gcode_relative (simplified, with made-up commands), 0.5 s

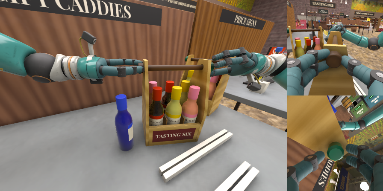R 452 -281 247, 10 100 0, -78 7 62, 36, tips 0 -27 145, 12 26 147, -12 26 147. L 471 -57 246, -9 -100 -2, -100 9 0, 17, tips 0 17 144, 12 -17 145, -12 -17 146. Base. Head -11 26. Camera 198 -18 293, 88 -18 -43, -20 -98 0

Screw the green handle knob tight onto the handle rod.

T1 G91 G1 X1.1 Y-0.5 Z1.2 A-5.4 B-42.5 C2.2 S36.3
T2 G91 G1 X0.0 Y0.0 Z0.0 A0.0 B0.0 C0.0 S2.3
